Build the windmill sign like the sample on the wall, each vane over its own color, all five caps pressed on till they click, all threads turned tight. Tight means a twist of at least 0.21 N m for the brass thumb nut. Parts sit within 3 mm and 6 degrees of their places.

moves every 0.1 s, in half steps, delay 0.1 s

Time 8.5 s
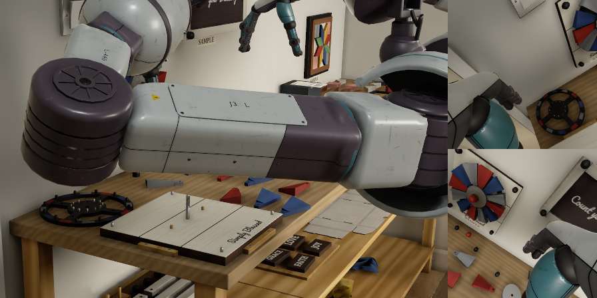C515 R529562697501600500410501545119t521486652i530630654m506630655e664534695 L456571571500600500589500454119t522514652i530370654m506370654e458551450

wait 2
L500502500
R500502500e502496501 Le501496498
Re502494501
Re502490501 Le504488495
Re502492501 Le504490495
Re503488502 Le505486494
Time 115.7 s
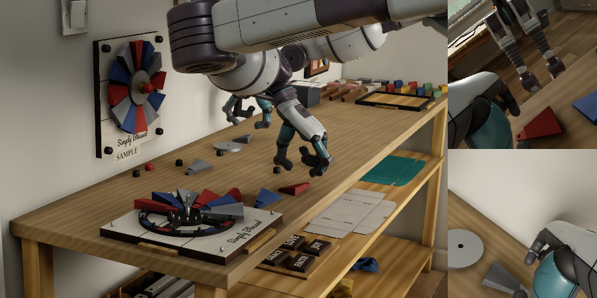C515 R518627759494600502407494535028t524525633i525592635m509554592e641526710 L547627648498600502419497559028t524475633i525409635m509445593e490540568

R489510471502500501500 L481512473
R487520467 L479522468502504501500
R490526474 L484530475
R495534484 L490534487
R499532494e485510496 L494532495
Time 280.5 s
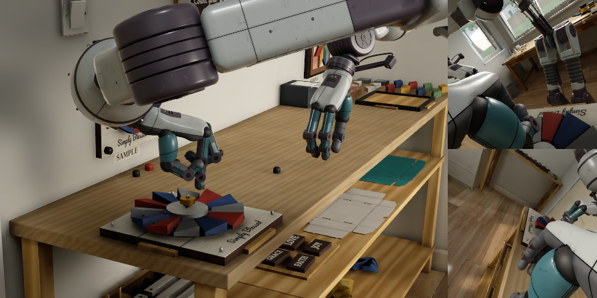C515 R559606629500600500442500418041t522527653i529588655m506589655e651499713 L491611581532595504406532488000t544437606i527449650m508446594e481536480

L496532499t491506498i498493500
L498524499t497503498i499500500
Li498495502
Lt499501498i498495503
Lt499500498i499496502
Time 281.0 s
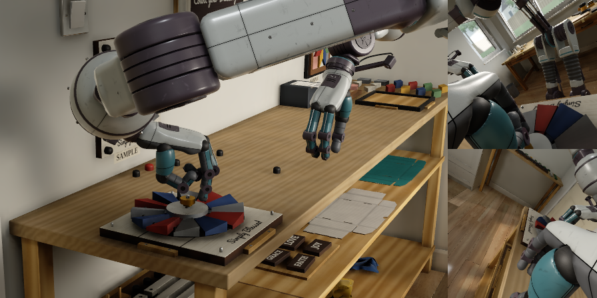C515 R559606629500600500442500418041t522527653i529588655m506589655e651499713 L491617581533594504406533488000t531446602i526438652m508445593e481539482

Li500505499
L494502501i501506499
L487504500
L481504493t500499499i500503500
L475502480e499492494
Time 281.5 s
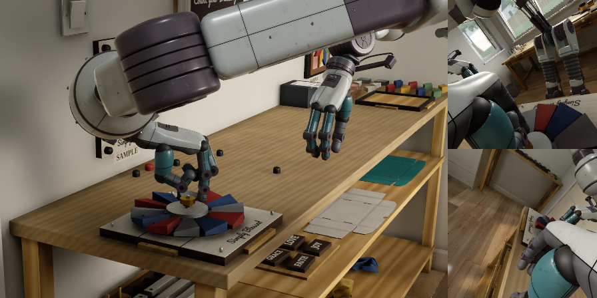C515 R559606629500600500442500418041t522527653i529588655m506589655e651499713 L490617581533594505406533488000t530446600i526439653m508445593e481539482

L468500476e499490494
L462500483i501505499e499494502
L461500495i501505498e496500512
L464502507i500503499e494502521
L471502518i500501500
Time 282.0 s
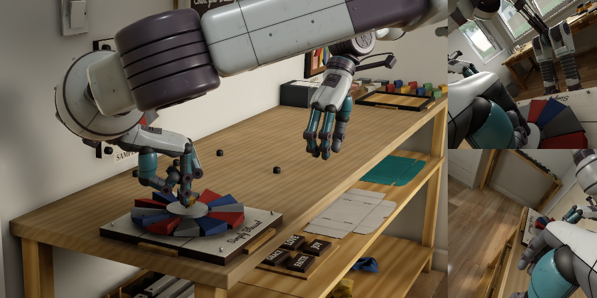C515 R559606628500600500442500418041t522527653i529588655m506589655e651499713 L482618577533594505407533488000t530445600i526443653m508445593e481538482

L478500526
L488500529i500499500
L499500534i500499500
L511500531
L520500526i500499501
